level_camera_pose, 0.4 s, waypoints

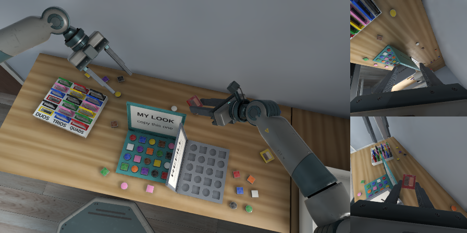R 142 758 351, -54 74 40, 74 19 64, 45. L -140 725 422, 62 71 -33, 65 -23 72, 76. Camera 978, 7 93 37, 100 -7 0
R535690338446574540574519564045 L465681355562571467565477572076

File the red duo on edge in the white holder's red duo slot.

R513682337430559540553506584034 L486676348573557462550494586076
